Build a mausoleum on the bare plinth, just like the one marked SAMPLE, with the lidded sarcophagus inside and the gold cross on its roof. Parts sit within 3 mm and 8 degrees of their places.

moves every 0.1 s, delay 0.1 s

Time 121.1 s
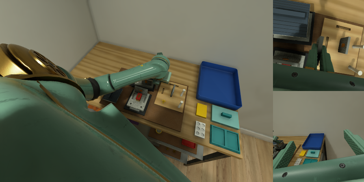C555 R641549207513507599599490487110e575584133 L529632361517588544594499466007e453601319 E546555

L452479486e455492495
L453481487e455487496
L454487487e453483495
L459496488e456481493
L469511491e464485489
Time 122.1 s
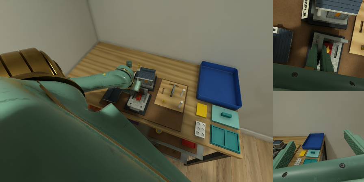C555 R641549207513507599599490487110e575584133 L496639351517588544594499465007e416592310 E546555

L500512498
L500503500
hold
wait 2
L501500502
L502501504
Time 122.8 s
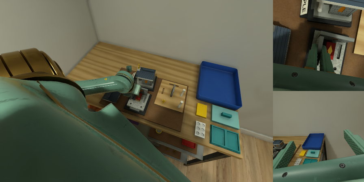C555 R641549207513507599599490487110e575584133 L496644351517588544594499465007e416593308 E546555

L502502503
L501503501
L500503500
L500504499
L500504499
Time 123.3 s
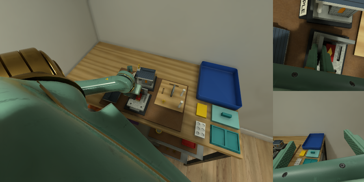C555 R641549207513507599599490487110e575584133 L497645352517588544594499465007e417594309 E546555

L500504500
L500504500
L500504500
hold
hold
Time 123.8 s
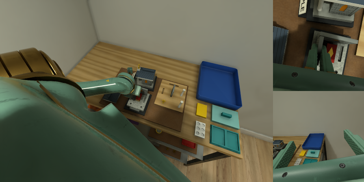C555 R641549207513507599599490487110e575584133 L497648352517588544594499465007e417594308 E546555

L500501500500500500514
L500501500500500500513
L500499500
L500491500
L500483500
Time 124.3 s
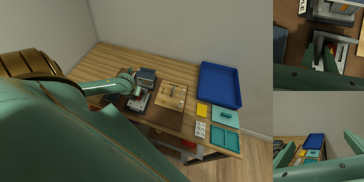C555 R641549207513507599599490487110e575584133 L497648352517588544594499465020e417594308 E546555

L503478501e503500502
L509478502e509504503
L522485503500500500504
L537495504500500500505
L548500506
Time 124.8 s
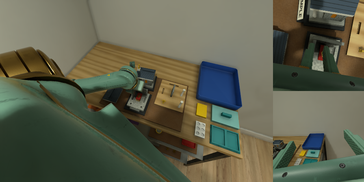C555 R641549207514507599599490487110e575584133 L502639353517588544594499465021e422596310 E546555

L553501507500500500505
L554500507501500500500e557515503
L554501506e556510502
L554501506e554503503
L553501507e552497504
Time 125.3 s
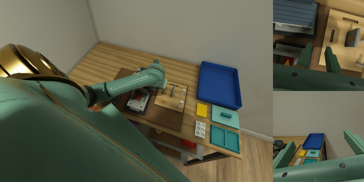C555 R641549207514507599599490487110e575584133 L530639357516588545594500466030e452605313 E546555

L551502506e548494504
L546503505501501500500e543492503
L532507504
L518512502
L507510501
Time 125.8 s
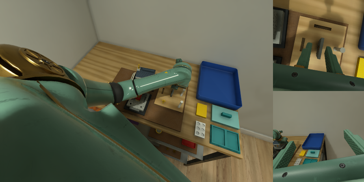C555 R641549207514507599599490487110e575584133 L555640360516588545594501465030e477601315 E546555

hold
hold
hold
hold
hold
L499501500
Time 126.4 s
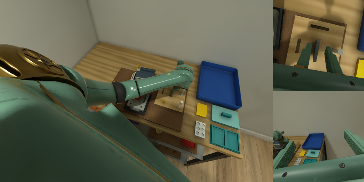C555 R641549207513507599599490487110e575584133 L557643360517588545594500465030e479601315 E546555

hold
hold
hold
L499505500500500499500
L498511499
L498514499
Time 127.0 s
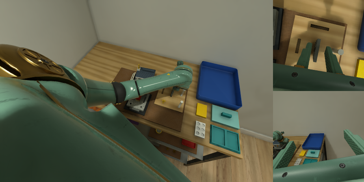C555 R641549207513507599599490487110e575584133 L557644360517587545594500465030e478601315 E546555

L499515500499499500500
L500512500
L500508500
hold
hold
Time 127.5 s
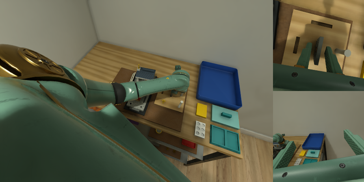C555 R641549207513507599599490487110e575584133 L557651360517588545594499466030e478601314 E546555

hold
L500500500500500500470
hold
hold
hold
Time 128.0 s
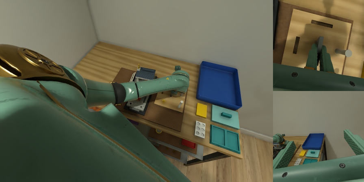C555 R641549207513507599599490487110e575584133 L557652360517588545594499466007e478601314 E546555

L499495500
L499487500
L494479498
L485474495
L474473492
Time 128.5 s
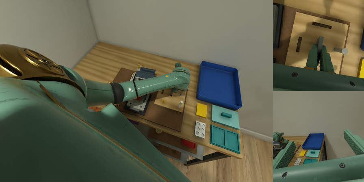C555 R641549207513507599599490487110e575584133 L555645359517588545594499466007e476602315 E546555

L464473488500500500500
L458474486
L456474486
L456474487e468507487
L456475486
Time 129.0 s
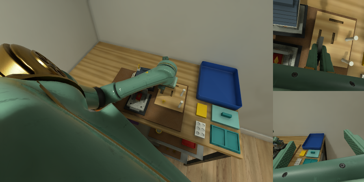C555 R641549207513507599599490487110e575584133 L534630352518587545594498465007e459606312 E546555

L458480486
L462488488
L469502490
L479518493
L488531496
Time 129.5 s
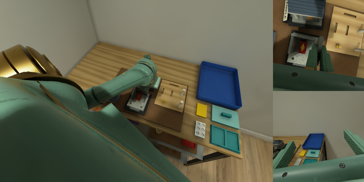C555 R641549207513507599599490487110e575584133 L515625345518588545594499465007e442607306 E546555

L494540498
L498538499
L499529499e493500495
L499517499e496501495
L500507499e498500499
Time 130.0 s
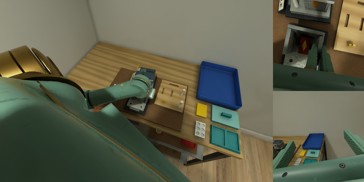C555 R641549207513507599599490487110e575584133 L513643344517588545594499465007e433605304 E546555

L500501499501500500500
hold
hold
L501500501
L502500503
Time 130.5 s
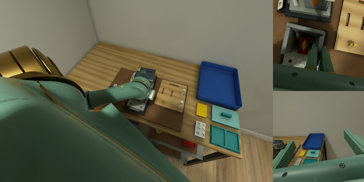C555 R641549207513507599599490487110e575584133 L513644344517587546594500465007e432605304 E546555

L503500504
L502501503
L500502501
L500503500
L500504499
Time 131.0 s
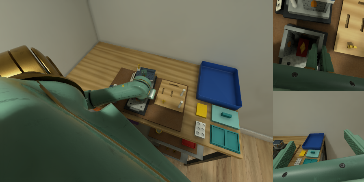C555 R641549207513507599599490487110e575584133 L514645346517587545594499465007e433605304 E546555

L499504500
L499504500
L500504500
L500504500
L499503500
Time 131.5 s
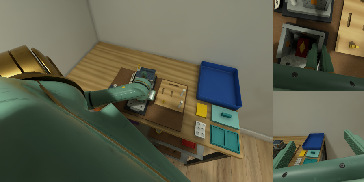C555 R641549207513507599599490487110e575584133 L514647346517587545594500465007e433605304 E546555

hold
hold
L500500500500500500514
L500500500500500500513
hold
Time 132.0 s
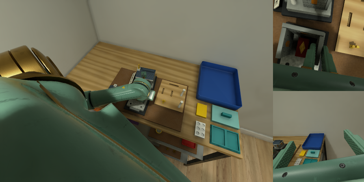C555 R641549207513507599599490487110e575584133 L514648346517587545594499466021e433605304 E546555

L500500500
L500499500
L500493500
L500485500
L501480500
L505478500500501500504
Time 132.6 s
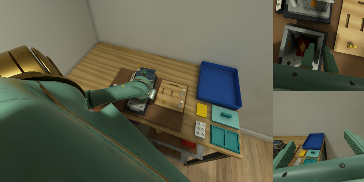C555 R641549207513507599599490487110e575584133 L514644346518587546594499465020e433605305 E546555

L516484497
L528492494500502500506
L539498492499504501500
L546500491499505501508e544509497
L548501490500505500500
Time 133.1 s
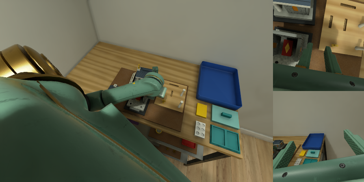C555 R641549207514507599599490487110e575584133 L528638343519588544592500461036e446608305 E546555

L548501489500505500500
L549501489500505500500
L548501490500505500500
L543502491500505499500
L536503491499504499500
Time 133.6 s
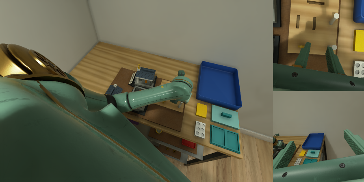C555 R641549207514507599599490487110e575584133 L554639338522588542588501453035e470608305 E546555

L525507494
L513511497500501499500
L504508499500501499500
L500503499
hold
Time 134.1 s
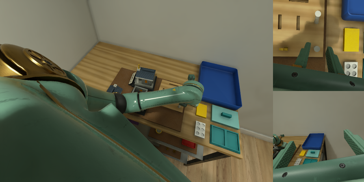C555 R641549207514507599599490487110e575584133 L564643336524588541587500450035e480606305 E546555

L500500500
hold
L499505500
L499511500
L498517500
L498521500
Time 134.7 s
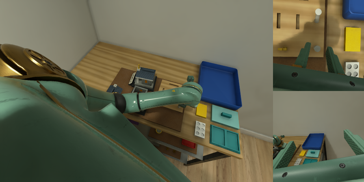C555 R641549207513507599599490487110e575584133 L564645336524588541587500450035e479606305 E546555

L499522500
L499519500
L499514500
L500509500
hold
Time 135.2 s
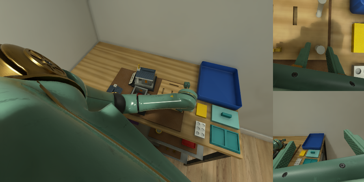C555 R641549207513507599599490487110e575584133 L563656336524588541587500450035e478606306 E546555

L500501499
L499500499500500500465
hold
hold
hold
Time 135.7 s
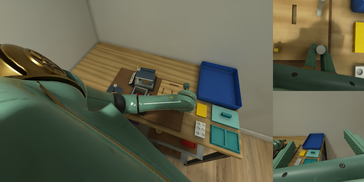C555 R641549207513507599599490487110e575584133 L564657336524588541587500450011e478606306 E546555

L500498500
L500491501
L499482501
L490475501
L479472501
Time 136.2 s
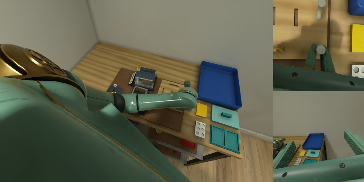C555 R641549207513507599599490487110e575584133 L563652336524588541586500450010e478606306 E546555

L465476502
L454481503e461507497
L449484503
L447486503500499501500
L447487503
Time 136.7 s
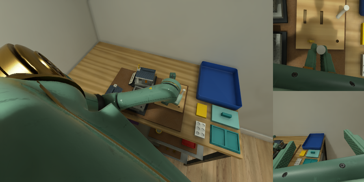C555 R641549207513507599599490487110e575584133 L540640336524588541586499450010e459609305 E546555

L448487503
L447486503
L446486503
L447489503e446475502
L448493503e445469501
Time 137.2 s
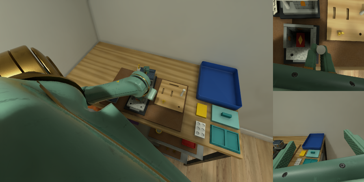C555 R641549207513507599599490487110e575584133 L512632337524588541586500450010e431602307 E546555

L455502502e451467499
L465513502e463472496
L478527501e479486492
L490537500e493500489
L496535499e499505490
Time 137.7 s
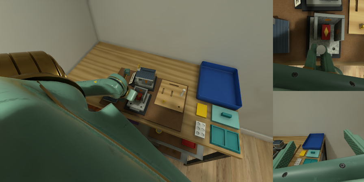C555 R641549207513507599599490487110e575584133 L493640338523588540586500450010e409588305 E546555

L498525499e502505493
L499514499
hold
hold
hold
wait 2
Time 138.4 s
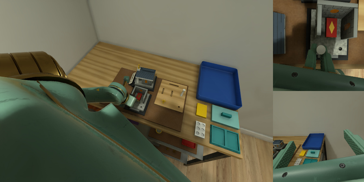C555 R641549207513507599599490487110e575584133 L493649338524588540586500450010e409590302 E546555

L500499501
hold
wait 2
L500501499
L500503499
L500504499
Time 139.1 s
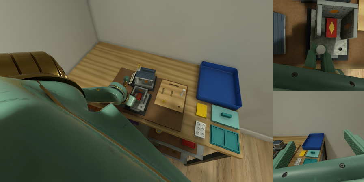C555 R641549207513507599599490487110e575584133 L493650338524588540586500450010e409590302 E546555

L500505499
L500505499
L500504500
L500504500
L500504500
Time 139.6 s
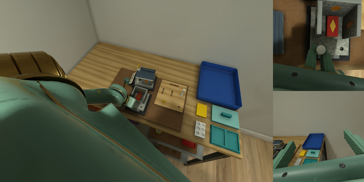C555 R641549207513507599599490487110e575584133 L493652338524588541586500450010e409591301 E546555

L500504500
hold
hold
L500500500500500500517
hold
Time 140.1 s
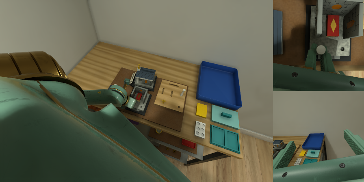C555 R641549207513507599599490487110e575584133 L493653338524588541586500450010e410592301 E546555

hold
L500500500
hold
L500494500
L500485500
L500476500
